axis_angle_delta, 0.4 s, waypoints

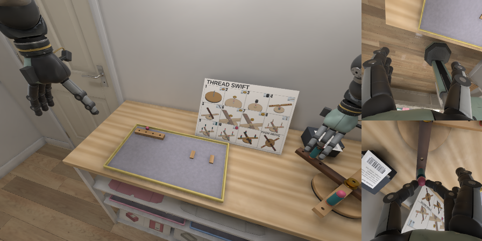R 615 -477 160, -3 2 -100, -70 71 3, 12, tips 0 -16 145, 23 77 146, 0 14 146, -23 78 146. L 470 366 355, 0 0 -100, 0 -100 0, 126, tips 0 76 145, 23 -74 147, 0 -74 147, -23 -74 147. Base. Camera 140 9 614, 77 9 -64, 11 -99 0

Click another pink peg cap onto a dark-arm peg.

right position: 0.1 0.1 -0.8; rotation: 0.98 0.18 -0.03 0.6; gripper: 0.0; thumb: 0.0 0.8 -0.3; index: 0.0 0.0 0.0; middle: 0.0 -1.2 -0.4; ring: 0.0 -0.1 0.0
left position: 0.0 0.0 0.0; rotation: -0.69 0.72 0.00 0.1
